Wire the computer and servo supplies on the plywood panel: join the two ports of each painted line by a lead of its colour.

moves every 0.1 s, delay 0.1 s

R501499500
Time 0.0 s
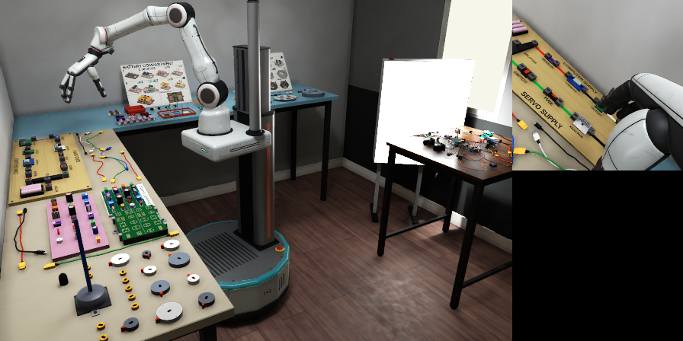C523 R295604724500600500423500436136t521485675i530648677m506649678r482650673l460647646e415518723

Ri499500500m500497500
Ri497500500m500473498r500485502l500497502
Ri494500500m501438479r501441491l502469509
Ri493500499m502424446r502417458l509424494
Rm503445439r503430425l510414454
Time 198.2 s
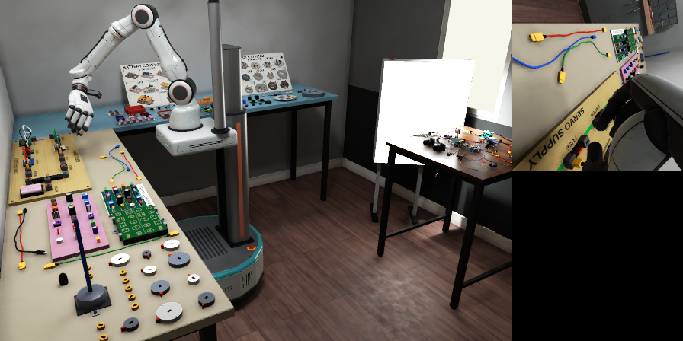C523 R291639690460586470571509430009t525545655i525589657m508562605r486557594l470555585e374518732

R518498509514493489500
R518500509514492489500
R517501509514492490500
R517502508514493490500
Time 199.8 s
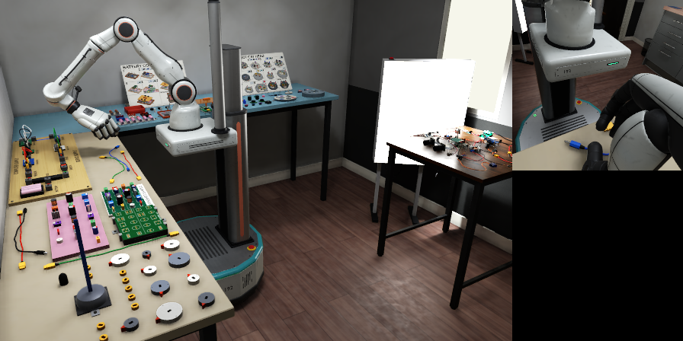C523 R322652709514588545596498473010t525545655i525589657m508562605r486557594l470555585e353534713

R502512503
hold
hold
hold
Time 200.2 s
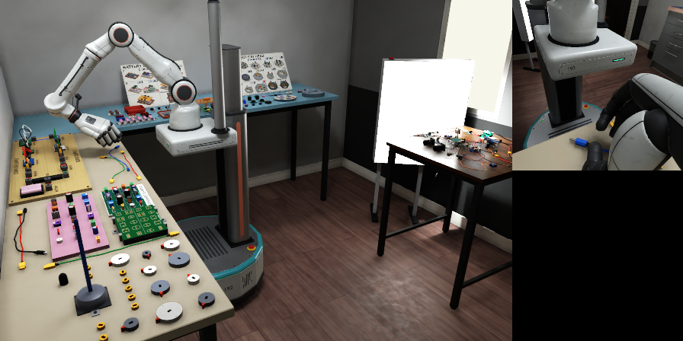C523 R322657711515587546596497473010t525545655i525589657m508562605r486557594l470555585e351535712

R504504508
R508510514499500500500
R508515515498500501500
R506517510
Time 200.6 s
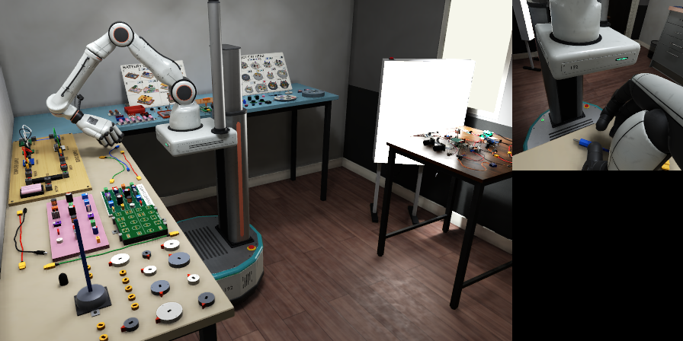C523 R325661715515588545596497473010t525545655i525589657m508562605r486557594l470555585e351535714

R504516506
R502514502
R500507501
hold
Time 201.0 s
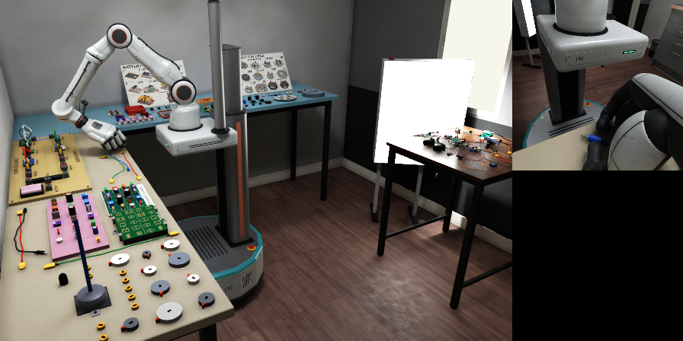C523 R325667716515588545596497473009t525545654i525589657m508562605r486557594l470555585e348537714

hold
hold
Rt499506500i500494499
hold
Rt500505500
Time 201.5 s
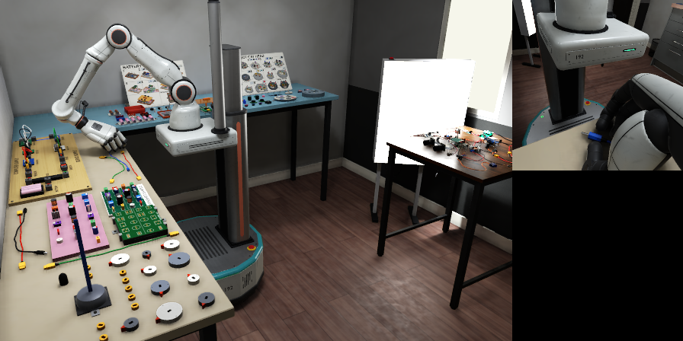C523 R325667716514588545596498473003t524549654i525585657m508562605r486557594l470555585e348537714

Rt500502500i500495500
Rt500502500m500500501
Rt500502500i501495500
Rt500503500i501495500
